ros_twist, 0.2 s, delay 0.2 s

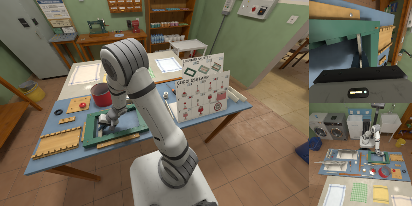R 413 357 35, 1 71 -70, 1 70 71, 6. Base. Camera -2 125 656, 63 -21 -75, -32 -95 0

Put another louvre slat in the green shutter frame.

twist: {linear: {x: 0.000, y: 0.000, z: 0.000}, angular: {x: 0.00, y: 0.00, z: 0.00}}
gripper: {position: 0.022}
cmd_vel: {linear: {x: 0.000, y: 0.000}, angular: {z: 0.00}}
